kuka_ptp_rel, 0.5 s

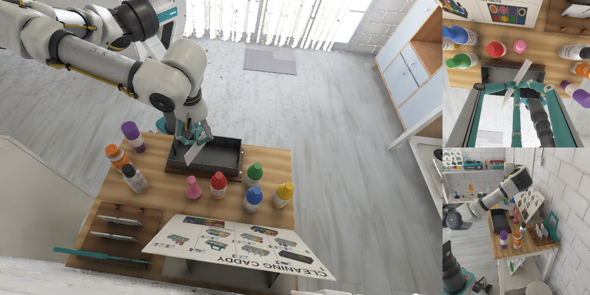R joints -33 135 36 94 -53 78 14, 533 -252 226, -3 5 -100, -97 -23 2, 0, tips 0 -8 199, 4 3 199, -4 3 198. Torso joints 276. Base. Camera 839 -474 782, -36 40 -84, 71 70 3

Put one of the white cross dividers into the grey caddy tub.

PTP_REL {A1 -11.28, A2 6.27, A3 8.82, A4 -1.97, A5 -2.68, A6 -3.29, A7 -10.75}
GRIP(15.6)
